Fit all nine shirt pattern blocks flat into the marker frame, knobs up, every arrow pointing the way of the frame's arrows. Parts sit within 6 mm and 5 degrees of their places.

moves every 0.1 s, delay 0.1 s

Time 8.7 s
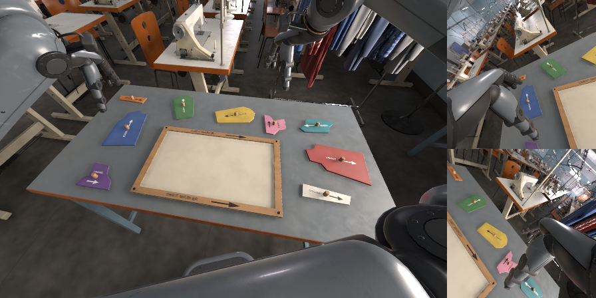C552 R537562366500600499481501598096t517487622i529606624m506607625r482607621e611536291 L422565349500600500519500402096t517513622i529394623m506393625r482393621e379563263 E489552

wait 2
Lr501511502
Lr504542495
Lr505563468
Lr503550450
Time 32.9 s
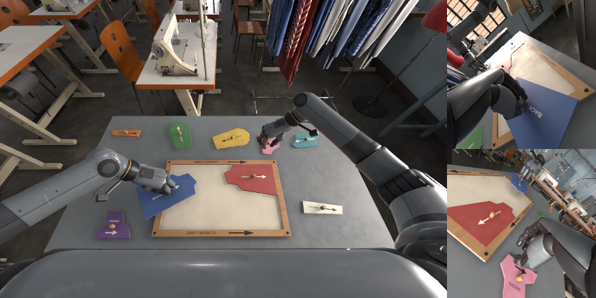C556 R546647356495600499401495487018t517529624i525564624m506564624r487540566e600587281 L445646304505600499400505498004t517464623i524443624m506443624r486457557e374572235 E500556

R514508525500487499500 L541503474499530499500
R508511514500493499500 L533506479500524499500
R504510505 L521510486500515500500
R502507501501499499500 L512512492500508500500
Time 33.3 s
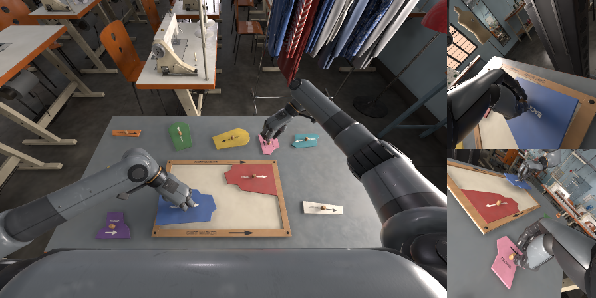C556 R552650369495600498406494466019t517529624i525564624m506564624r487540566e586582296 L464648291504600496411505544004t517464623i524443624m506443624r486457557e379582246 E500556

L505510496
L501507499500501500500
L500504500
L500501500
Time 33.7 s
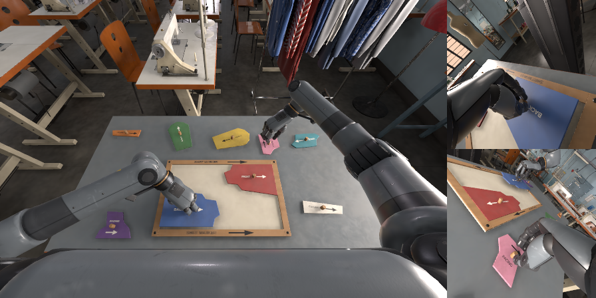C556 R552652369496600499406495465019t517529624i525564624m506564624r487540566e584582298 L466652290504600496413505549004t517464623i524443624m506443624r486457557e381586249 E500556

hold
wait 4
L499500499
hold
hold
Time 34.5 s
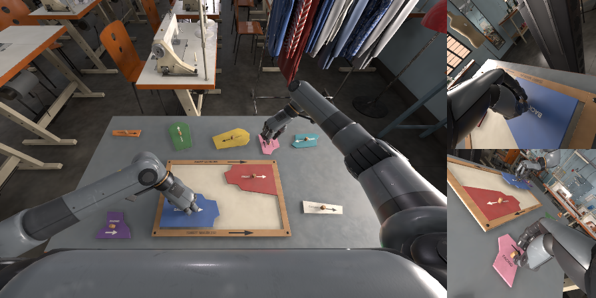C556 R552652369496600499406496466019t517529624i525564624m506564624r487540566e584582297 L465652290504600496413505549004t517464623i524443624m506443624r486457557e381586248 E500556

L500500500
R500501500 L499502499501500498500t501488496m500506497
R500504500 L497503498502500497500
R500508499 L497505498502500498500
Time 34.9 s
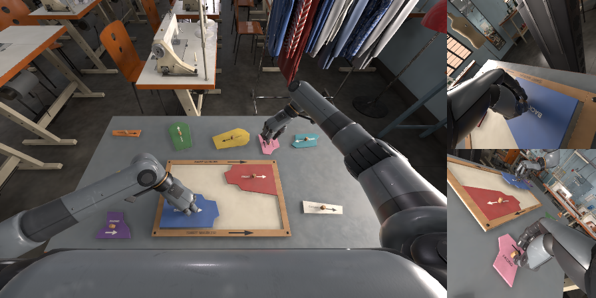C556 R552652369496600499406496466019t517529624i525564624m506564624r487540566e584582297 L465653290506600497413506549004t517464623i524443624m506443624r486457557e381586248 E500556

R500511499 L499506499
R501512500 L500506500
R500509501t500503500i500498500m500498500 L500506500t501487495m500507497
R500505500t500505500i500496500m500496500 L499504498
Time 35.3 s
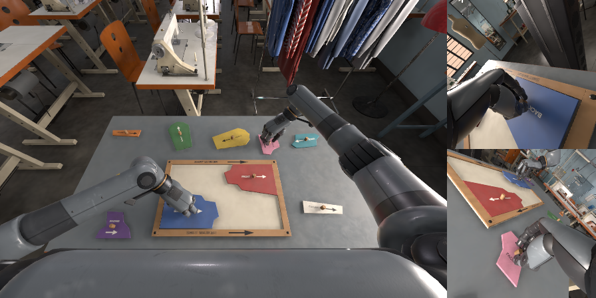C556 R552657369496600499406496465019t517529624i525564624m506564624r487540566e582583298 L465656289507600498413507549004t517464623i524444624m506443624r486457557e381586246 E500556

Rt500505500i500496500m500496500 L497502497
Rt500505500i500496500m500496500 L498501497t501486495i499507498
R500500500t500501500i500499500m500501500 Li499508498
Rt501509497i500496499m500496498r500500499 Lt501485495
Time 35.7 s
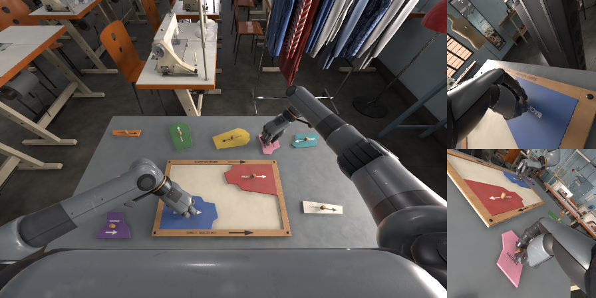C556 R553658369496600499406496466009t517534624i525560625m506560624r487540566e581583299 L464657289507600499413507549004t516464623i524444624m506443624r486457557e381586245 E500556

Rt502519493i499491497m500491496r500500497
Rt502517494 Lt501486495i500507497
Rr500500497 Lt501488496i500506498m500506498
R500499500t502516494i499492497r500500497 Lt501491497i500504498m500504498
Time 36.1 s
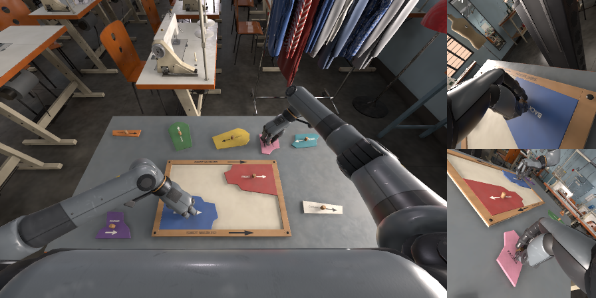C556 R552658369496600499406496466004t517538623i524558624m506559624r487540564e581583299 L464657288507600498413507549004t516464623i524444624m506443624r486457557e381586245 E500556

R500495500r500500497 Lt500497499i500501499m500501499
R500489500t501515494r500500497 Lt500501500i500499500m500499500
R499482499500501500500 L500499500t500501500m500499500
R497477497500503500500r500501497 Lt500502500i500498500m500498500
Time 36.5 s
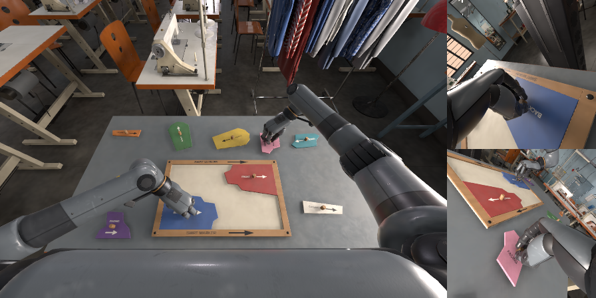C556 R552655369496600499406496466004t517538622i524558624m506559624r487540560e582583298 L464657288507600498413507549007t516466623i524443625m506442624r486457557e381586245 E500556

R491477493500508500500 L499496500t500502500i500498500m500498500
R481480488500514500500 L499492500t500505500i501493500m500495500r500501501
R469488480500523500500t502516494i499491497m500491496r500501499e530511467 L499487499t500504500m500495500r500501505
R458495472500532501500t502519492i499490496m500490495 L497483499500501500500r500501505
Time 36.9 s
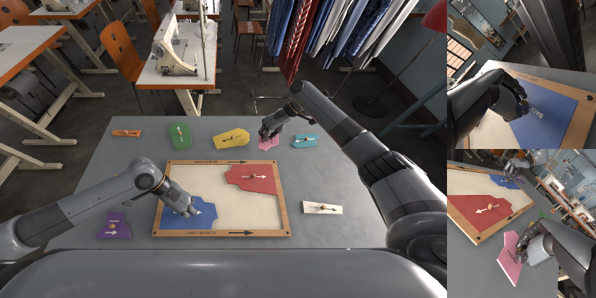C556 R546645365496600500402496482004t517538622i524558624m506559624r487541557e592585291 L463654288507600498413506549015t516469623i525438625m506437624r486458557e380585245 E500556

R451499467500537501500t502518492r500501499 L490482498m500499500r500501505
R447501465501539501500 L483484496500502500500r500501505
R447501466501538502500e499528461 L472490495500503500500r500501504
R449501468502536502500e486533466 L463496494499503500500r500501503
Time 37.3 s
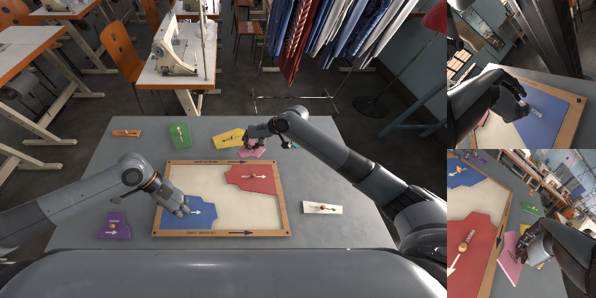C556 R528645353496600501405496530003t517538622i524557624m506558624r486542556e601592273 L459647288506600499414506550019t516471623i525435625m506435624r487459563e376579244 E500556

R450501469502535501500t502519492m500489495 L458499493499503501500
R450501469502535501500 L454500492500504501500
R452502470502534500500 L450500492500505501500
R457504473502531500500 L446500491499505501500
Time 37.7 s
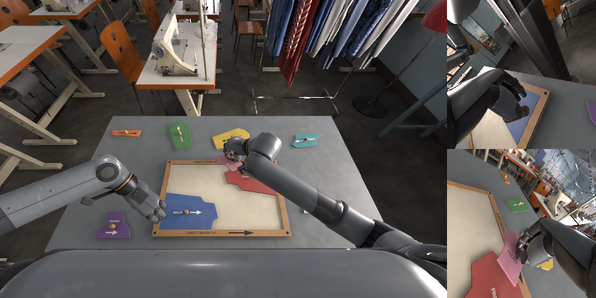C556 R503645338495600505439493579003t517538622i524557624m506558623r486542556e590608258 L439646284506600498417506555019t516471623i525435625m506435624r487460566e372564238 E500556

R465507478502525499500 L444500490499505501500
R476512486502516499500 L444500491499505501500
R487514493501509499500 L448501492499505501500
R496512497 L456502493500504501500
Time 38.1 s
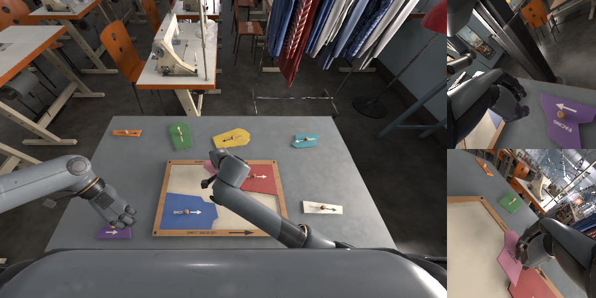C556 R491648330498600509467491594003t517538622i524557624m506558623r486542556e571618249 L414647280505600497421505561019t516471623i525435625m506435624r487460566e370548235 E500556

R499508499 L466504494500503501500
R500504499 L478506495
L488507497499501501500
L495506499
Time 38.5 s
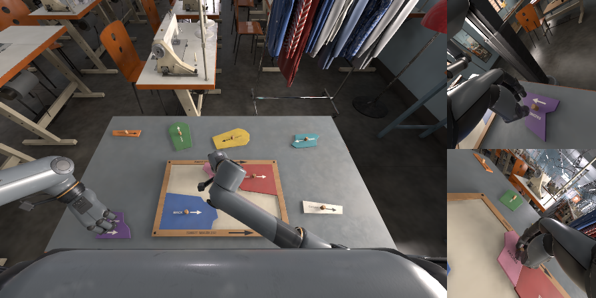C556 R490651329498600508469491595003t517538622i524557624m506558623r486542556e569619247 L401649278504600497424505564019t516471623i525435625m506435624r487460566e370543234 E500556

L499504501
Rt501518493 L501502500
hold
hold
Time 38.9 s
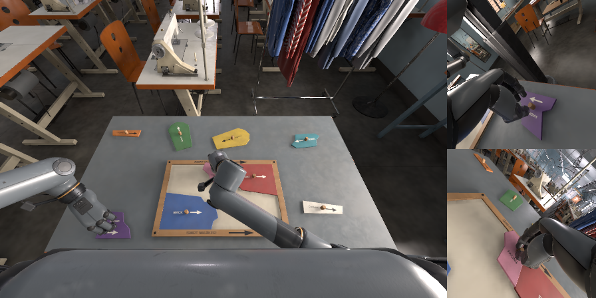C556 R490651329498600508469491595003t517538622i524557624m506558623r486542556e569619247 L400650278503600496424505565019t516471623i525435625m506435624r487460566e370546234 E500556

R500502501499497502500 L498502499
R500504502499494503500 L497506499
R500505501499495502500 L498513500
R500506500 L499517500500500501500
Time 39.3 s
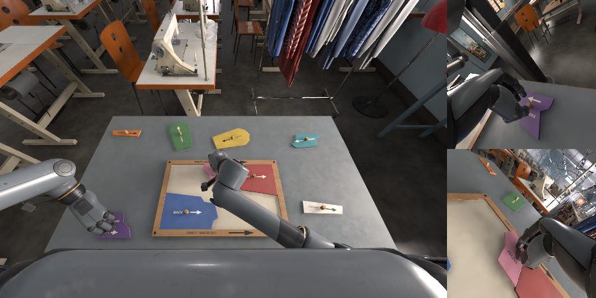C556 R490652330496600507465492593003t517538622i524557624m506558623r486542556e571619248 L399651278503600496424505565019t516471623i525435625m506435624r487460566e370547234 E500556

R500507500 L500515500
R501507500 L500510500t501499500i500503500m500502500
R504505501 L500505500t501497500i500505500m500504500
R507502502 Li500505500m500504500
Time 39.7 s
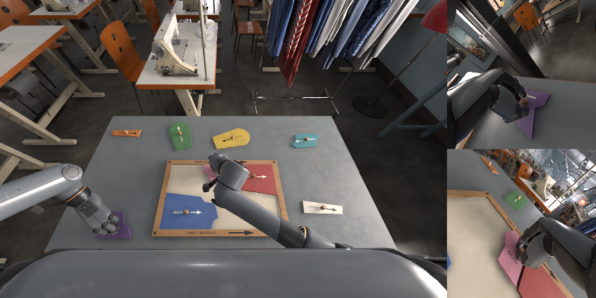C556 R490655330495600507463492593003t517538622i524557624m506558623r486542556e571618247 L399658278503600496424505565017t517470623i525437625m506436624r487460566e371554233 E500556

R505501502 Lt500497501i500505500m500505500
Lt500497501i500504500m500504500
R500500500 Lt500497500m500503500
Lt500496499i500503499m500501499
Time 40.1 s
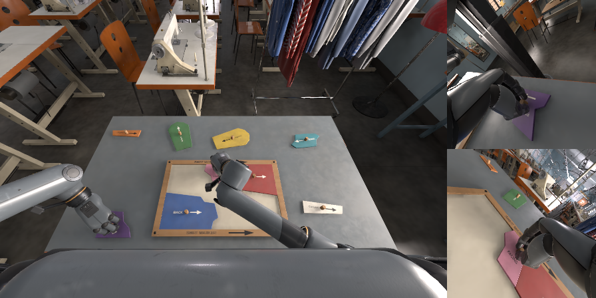C556 R491656330495600507463492593003t517538622i524557624m506558623r486542556e572618247 L399658278503600496424504565009t517467624i525442625m506441624r487460566e370555233 E500556

Lt501487495i499507497m500505497r500500498
Lt502480492i499511495m500509495r500500497
Rt501513495i500493497m500492496 Lt502485494i499508497m500507497r500500497
Rt500505499i500498499m500497499 L500496500t502488496m500505498r500500497
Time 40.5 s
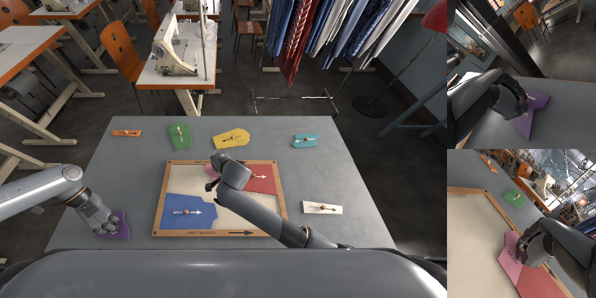C556 R492656330495600507463492593003t517538622i524557624m506558623r486542556e572618247 L399658278503600496424504565004t517464623i524443624m506443623r487460564e370555233 E500556

R500499500t500499500i500501500m500501500 L500490500t502487495m500506497r500500497
Rt500499500i500501500m500501500 L501483500t502486495r500500497
R501499500t500499500i500502500m500502500 L504478500r500500497
R501497500t500498500i500502500m500502500 L513478500m500506498
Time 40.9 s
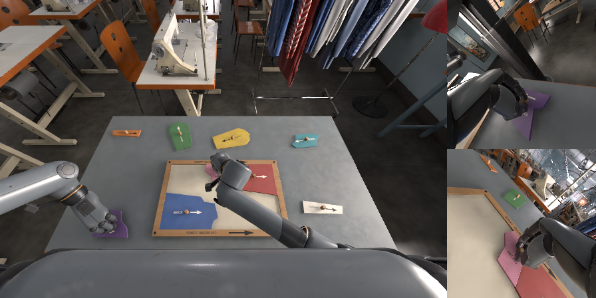C556 R492655330495600507463492593008t517536623i525559624m506560624r486542556e572618247 L400653278502600496424504565005t517464622i524443624m506443623r487460560e370550233 E500556

R500494500t500497500i500503500m500503500 L524481501i499509497r500499498e501481508
R501489500 L538488503
R504485501500501500500t500497500i500502500m500501500r500499503 L550494504t502485495m500507497r500499498
R511484505500504500500t500497500i500502500m500501500r500499505 L559498504r500499499
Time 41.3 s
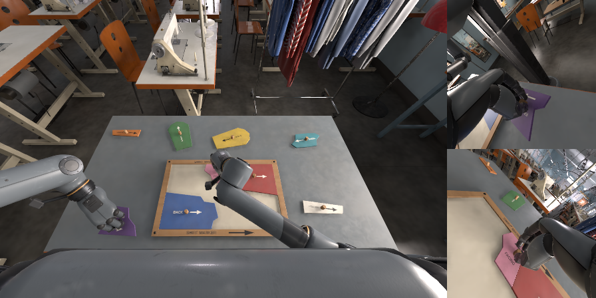C556 R492651330495600507463492593013t517533623i525562624m506563624r486542556e572618247 L412645278502600496424504565004t517464623i524443624m506443624r487459558e370543235 E500556

R520486508500506500500i500502501r500500506 L564500504t503483494i499510496m500508496r500499499
R533491514500510500500t500498501r500499506e510495498 L566500505r500499499
R545496519499513499500r500499505 L567500505
R554499523499516499500m500501501 L568500505t502484494m500507497
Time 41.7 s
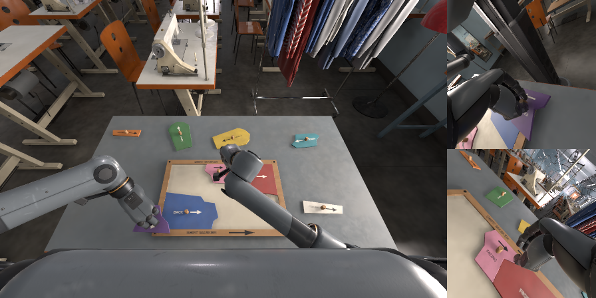C556 R504647335496600507475492596018t516530623i525564625m506564624r487541564e575618247 L441646280502600496424504565004t517464623i524444624m506444623r486458556e371562238 E500556

R558499524500517500500r500500502 L567499505501500500500
R559499524500517500500 L566499505
R559500525500518499500 L566499505
R559500525499518499500e509496505 L566499505
